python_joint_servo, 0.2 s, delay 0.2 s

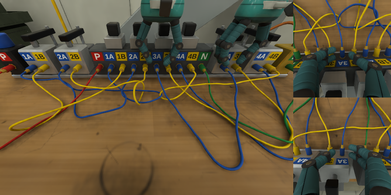R joints 71 59 -57 95 84 -93 -46, 485 -245 78, -3 0 -100, -8 100 0, 32, tips 0 -25 145, 12 24 146, -12 24 147. L joints 96 24 -80 74 92 -83 -25, 484 -32 79, -1 0 -100, 8 100 0, 31, tips 0 24 145, 12 -23 146, -12 -24 146. Torso joints 482. Base. Head 0 43. Camera 191 0 202, 73 0 -68, 0 -100 0
right.servo_j([1.241, 1.036, -0.999, 1.653, 1.458, -1.625, -0.805])
right.gripper.move(0.032)
right.move_thumb(0.000, -0.025, 0.145)
right.move_index(0.012, 0.024, 0.146)
right.move_middle(-0.012, 0.024, 0.147)
left.servo_j([1.675, 0.419, -1.391, 1.295, 1.597, -1.456, -0.444])
left.gripper.move(0.031)
left.move_thumb(0.000, 0.024, 0.145)
left.move_index(0.012, -0.023, 0.146)
left.move_middle(-0.012, -0.024, 0.146)
torso.move(0.482)
base.move(0.000, 0.000, 0.000)
head.move(0.001, 0.751)

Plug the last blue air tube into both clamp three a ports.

right.servo_j([1.215, 1.197, -0.915, 1.967, 1.558, -1.670, -0.630])
right.gripper.move(0.040)
right.move_thumb(0.000, -0.029, 0.145)
right.move_index(0.012, 0.028, 0.146)
right.move_middle(-0.012, 0.028, 0.147)
left.servo_j([1.735, 0.516, -1.359, 1.614, 1.644, -1.499, -0.206])
left.gripper.move(0.040)
left.move_thumb(0.000, 0.028, 0.145)
left.move_index(0.012, -0.028, 0.146)
left.move_middle(-0.012, -0.028, 0.146)
head.move(0.002, 0.750)
